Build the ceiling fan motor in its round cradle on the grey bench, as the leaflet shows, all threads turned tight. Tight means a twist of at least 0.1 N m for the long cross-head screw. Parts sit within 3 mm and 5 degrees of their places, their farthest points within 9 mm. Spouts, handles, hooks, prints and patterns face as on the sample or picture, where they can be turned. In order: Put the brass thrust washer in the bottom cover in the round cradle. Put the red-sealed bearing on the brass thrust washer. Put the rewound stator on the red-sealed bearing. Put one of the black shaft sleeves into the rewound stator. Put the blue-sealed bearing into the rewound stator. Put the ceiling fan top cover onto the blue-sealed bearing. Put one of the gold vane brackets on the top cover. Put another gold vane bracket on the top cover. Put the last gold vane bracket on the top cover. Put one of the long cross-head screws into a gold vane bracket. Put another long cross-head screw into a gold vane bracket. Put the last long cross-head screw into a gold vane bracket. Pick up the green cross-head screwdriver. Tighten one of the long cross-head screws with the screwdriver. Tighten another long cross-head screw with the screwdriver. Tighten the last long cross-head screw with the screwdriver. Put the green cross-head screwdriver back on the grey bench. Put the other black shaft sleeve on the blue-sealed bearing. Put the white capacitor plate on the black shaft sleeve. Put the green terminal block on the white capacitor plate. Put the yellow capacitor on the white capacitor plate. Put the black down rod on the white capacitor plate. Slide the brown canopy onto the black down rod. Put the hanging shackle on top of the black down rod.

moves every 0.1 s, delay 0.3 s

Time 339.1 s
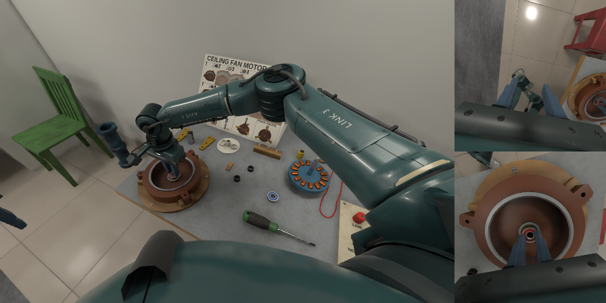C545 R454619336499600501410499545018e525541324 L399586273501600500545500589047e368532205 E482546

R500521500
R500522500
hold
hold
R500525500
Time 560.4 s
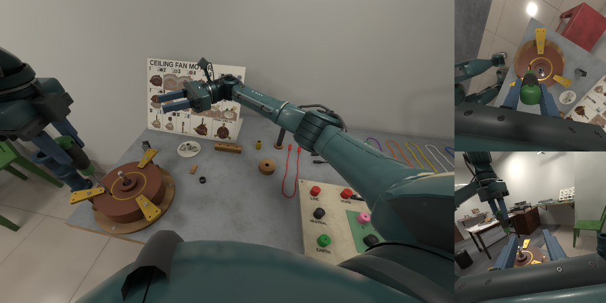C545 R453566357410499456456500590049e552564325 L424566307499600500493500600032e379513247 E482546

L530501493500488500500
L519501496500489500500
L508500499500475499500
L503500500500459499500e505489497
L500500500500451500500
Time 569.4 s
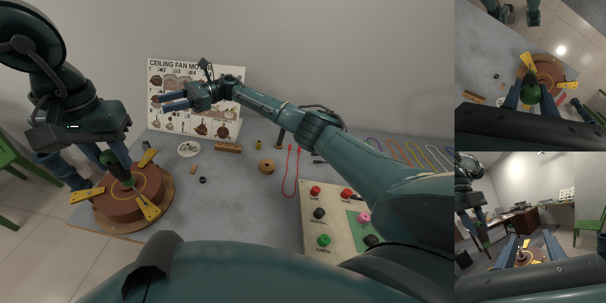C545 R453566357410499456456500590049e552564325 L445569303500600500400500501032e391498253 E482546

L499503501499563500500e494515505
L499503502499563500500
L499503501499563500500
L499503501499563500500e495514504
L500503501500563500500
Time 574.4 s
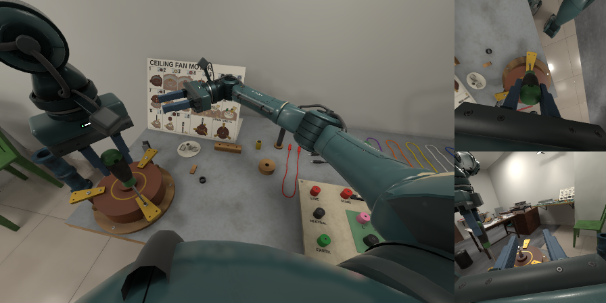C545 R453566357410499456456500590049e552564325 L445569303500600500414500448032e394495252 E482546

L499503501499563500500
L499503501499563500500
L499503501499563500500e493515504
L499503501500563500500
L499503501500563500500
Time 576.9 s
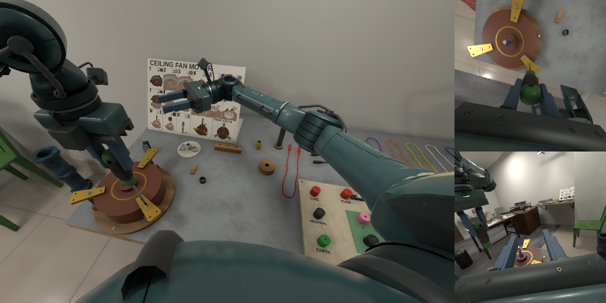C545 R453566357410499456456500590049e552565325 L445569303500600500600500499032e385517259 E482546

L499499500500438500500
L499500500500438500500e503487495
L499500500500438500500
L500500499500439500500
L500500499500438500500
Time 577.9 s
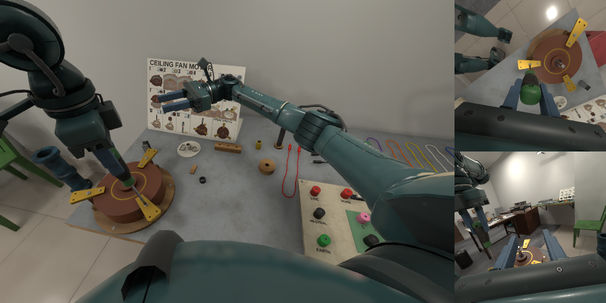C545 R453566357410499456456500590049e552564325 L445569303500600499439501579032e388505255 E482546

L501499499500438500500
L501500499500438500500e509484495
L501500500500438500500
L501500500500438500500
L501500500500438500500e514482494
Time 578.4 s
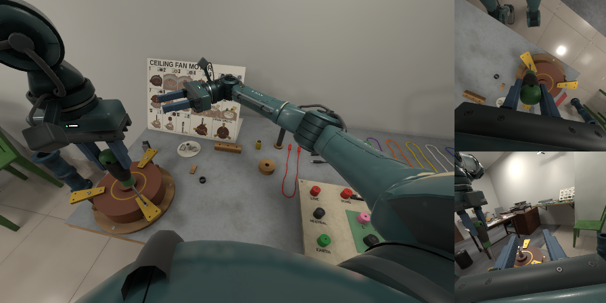C545 R453566357410499456456500590049e552564325 L445569302500600500405500469032e393496252 E482546

L501501500500439500500
L500502500500439500500
L500502500500446500500
L500502500500488500500e497504503
L500503499499534500500
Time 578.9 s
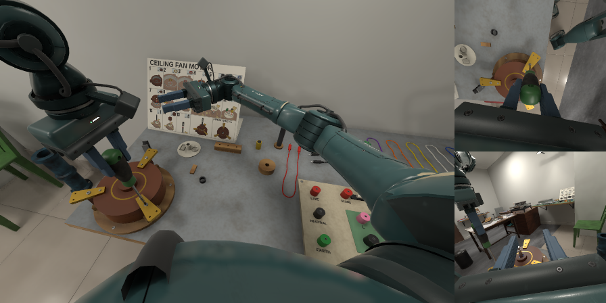C545 R453566357410499456456500590049e552564325 L446569303501600500487500401032e400487249 E482546

L499503500499558500500
L499503499499562500500
L499503499500563500500
L498503500500564500500
L498503500499564500500e489518505
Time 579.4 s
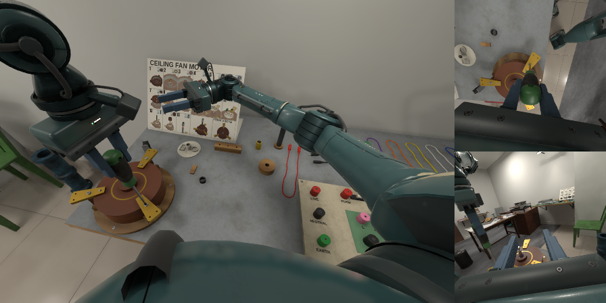C545 R453566357410499456456500590049e552565325 L446569303500600500445500416032e395493252 E482546

L498503501499563500500
L499503501499563500500
L499503501499562500500e492515505
L499503501500563500500
L499503500500563500500
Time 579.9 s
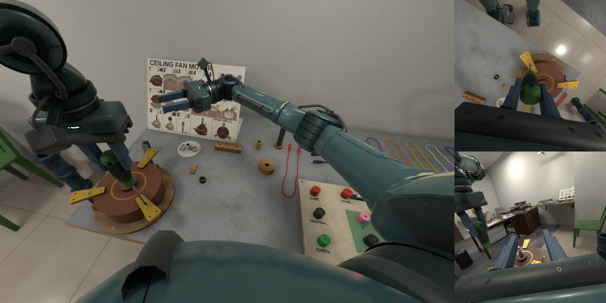C545 R453566357410499456456500590049e552564325 L445569303500600500400500502032e390500254 E482546

L499503501500564500500e494514503
L499503501499563500500
L500503501499563500500
L500503501499563500500e496513504
L500503501500563499500
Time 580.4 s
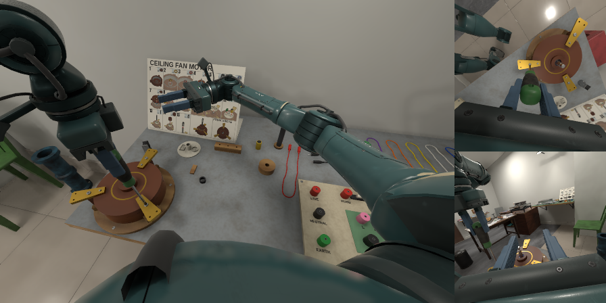C545 R453566357410499456456500590049e552564325 L445569303500600500458500591032e387507256 E482546

L500503501500563499500
L500503501500563500500e497512504
L501503501500563500500
L501503500500563500500
L500502500500563500500e498511503
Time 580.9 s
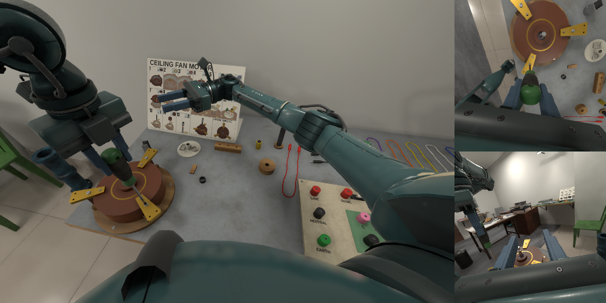C545 R453565357410499456456500590049e552564325 L445569303500600500564500577032e386513258 E482546

L500502500499563499500
L500501500499559500500
L500501500500538500500e499505501
L500501500500516500500
hold
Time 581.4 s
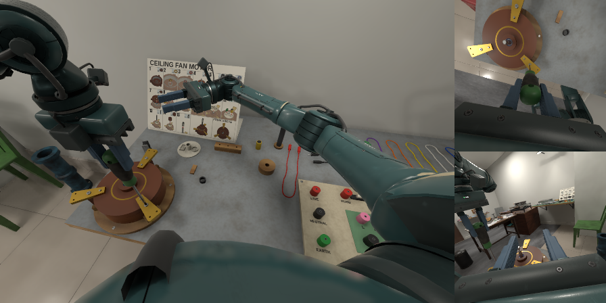C545 R453566357410499456456500590049e552564325 L445569303500600500597500477032e385519260 E482546

hold
L500499500500475499500
L499497501500450499500
L499497501500440499500e501489496
L499498500500439500500
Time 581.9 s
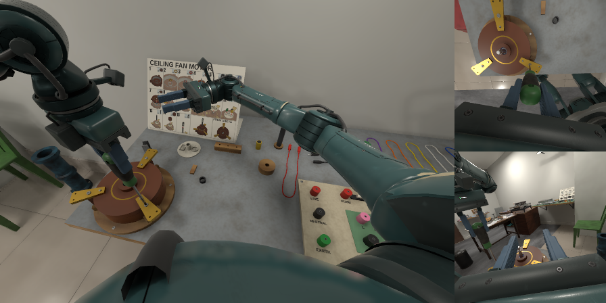C545 R453566357410499456456500590049e552564325 L445569303500600500591500458032e385520260 E482546

L499500500500438500500
L500500500500438500500e502489496
L499500500500438500500
L499499500500438500500
L499500499500438500500e502488495
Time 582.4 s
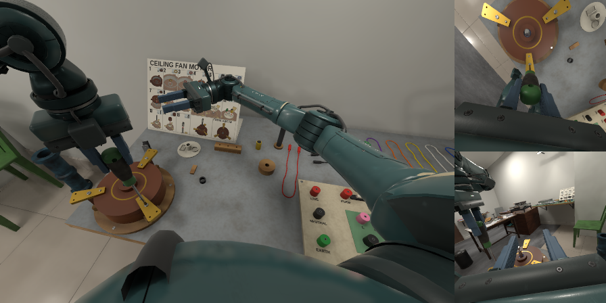C545 R453566357410499456456500590049e552565325 L445569303500600500579500561032e385516259 E482546

L499500499500438500500
L500500499501439500500
L500500499501438500500e504487495
L500499499500439500500
L500499499500438500500
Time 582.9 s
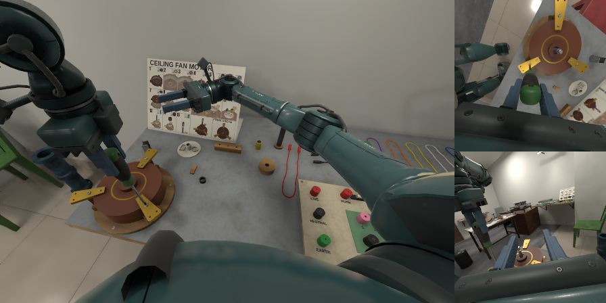C545 R453566357410499456456500590049e552564325 L444569303500600499479501598032e387509257 E482546

L501500499500438500500e506486495
L501500499500438500500
L501500499500438500500
L501499500500438500500e509483495
L501500500500439500500
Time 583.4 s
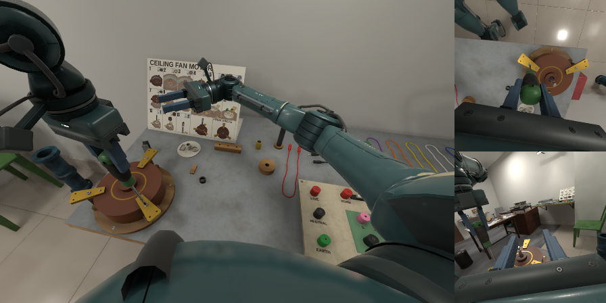C545 R453566357410499456456500590049e552564325 L445569303500600500403500524032e389503254 E482546

L501500500500438500500
L501501500501438500500
L500501500500438500500e514481494
L501501500500439500500
L500502500500446500500
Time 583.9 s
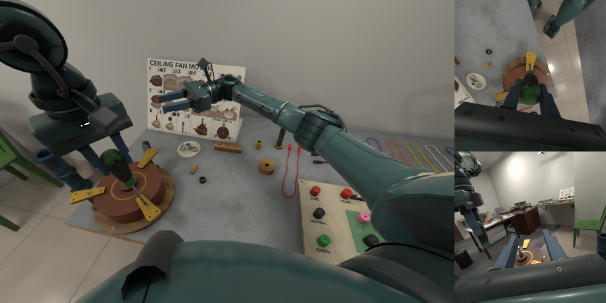C545 R453566357410499456456500590049e552564325 L445569303500600500446500416032e395493251 E482546

L500503500500488500500
L500503500499533500500
L499503500499557500500
L499503499499563500500
L499503499500564500500e487518505
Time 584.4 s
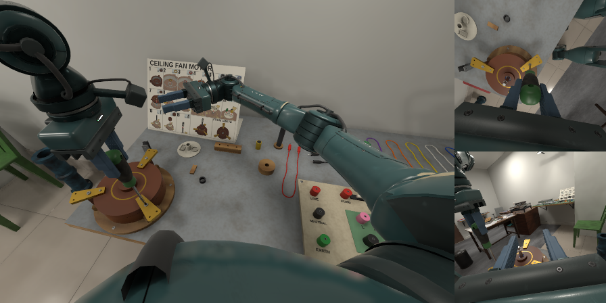C545 R453566357410499456456500590049e552565325 L446569303500600500496500400032e399488250 E482546

L498503499500564500500
L498503500499563500500
L498503501499563500500e490517505
L499503501499563500500
L499503500500563500500
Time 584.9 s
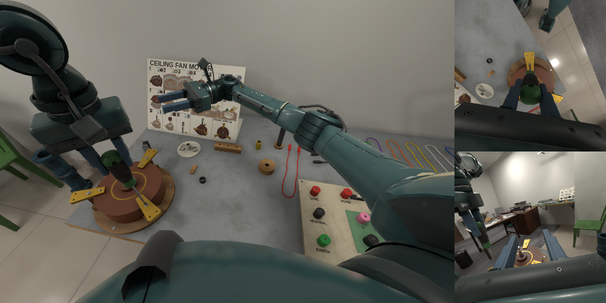C545 R453566357410499456456500590049e552565325 L445569302500600500409500459032e393496253 E482546

L499503500500563500500e492516504
L499503501499564499500
L499503502499563500500e494514504
L499503501500563500500
L499503501500563500500
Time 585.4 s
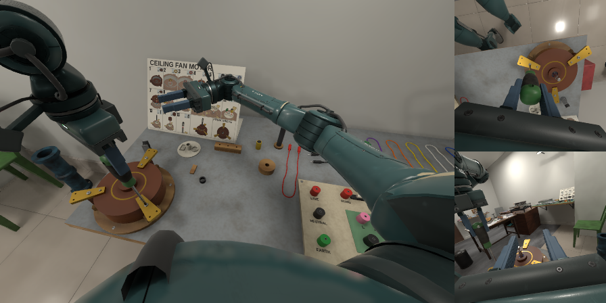C545 R453566357410499456456500590049e552564325 L445569303500600500423500564032e389504255 E482546

L500503501500563500500e496513504
L500503501499563500500
L500503501500563500500
L500503501500563499500e496513503
L500503501500563499500
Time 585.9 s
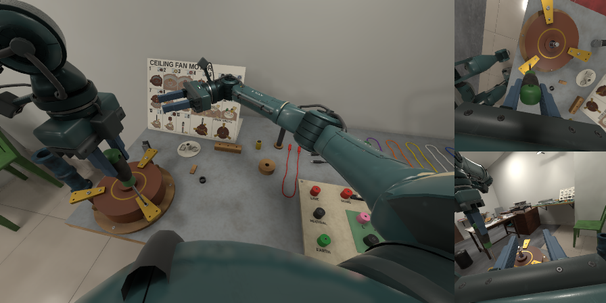C545 R453566357410499456456500590049e552564325 L445569303499600500534500594032e386512258 E482546

L501503500500564500500
L501502500500563500500e498511503
L501502500500563500500
L500501500499559500500
L500501500500538499500
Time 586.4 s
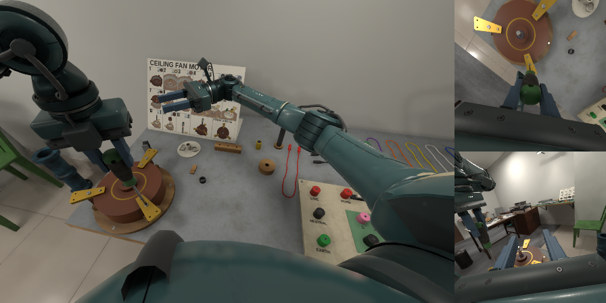C545 R453566357410499456456500590049e552564325 L445570303500600500598500521032e385517259 E482546

L500501500500515499500e499501499
hold
hold
L500499501500476499500
L499497501500451499500
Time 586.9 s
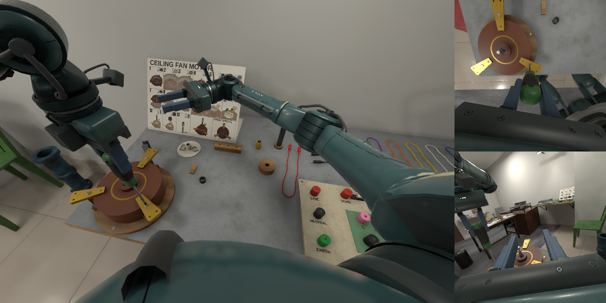C545 R453566357410499456456500590049e552564325 L445569303500600500589500455032e385520260 E482546

L499497500500439499500e501489496
L499498500500438500500
L499500500500438500500
L499500500500438500500e502489496
L499499500500439500500
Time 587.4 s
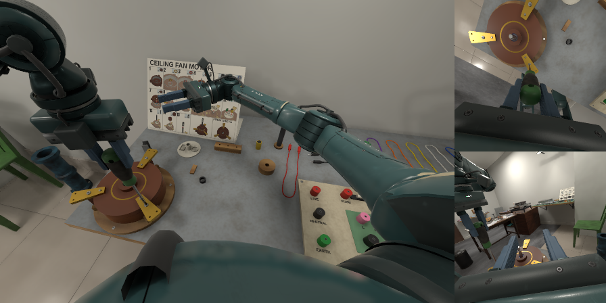C545 R453566357410499456456500590049e552565325 L445569303500600500598500521032e385517259 E482546

L499499500500439500500
L499500499500438500500e503488495
L500500499500438500500
L500500499500439500500
L500500499501438500500e504487495
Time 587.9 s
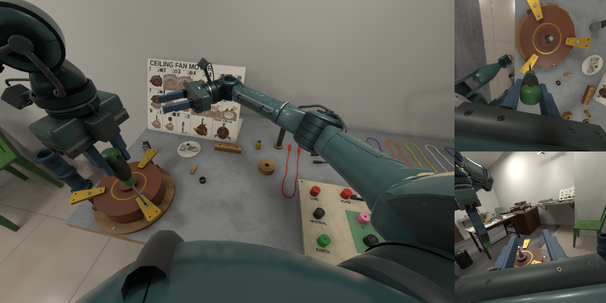C545 R453566357410499456456500590049e552564325 L445569303500600499512501599032e386510257 E482546

L499500499501438500500
L500499499500439500500
L501500499500439500500e507485496
L501500500500439500500
L501500499500438500500
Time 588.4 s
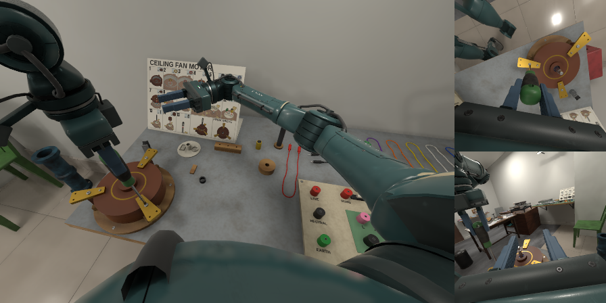C545 R453566357410499456456500590049e552564325 L445569303500600500423500563032e388505255 E482546

L501500499500438500500e509484495
L501499500500438500500
L501499500500438500500
L501500500500438500500e513482495
L500501500500438500500
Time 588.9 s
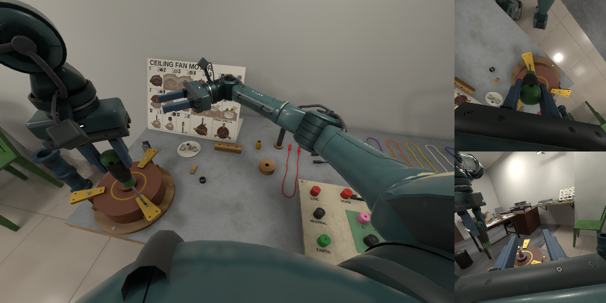C545 R453566357410499456456500590049e552564325 L445569302500600499409500458032e392498253 E482546

L501502500500439500500
L501503501500446500500
L500503500500486500500
L499504499500530500500
L499503499499553500500
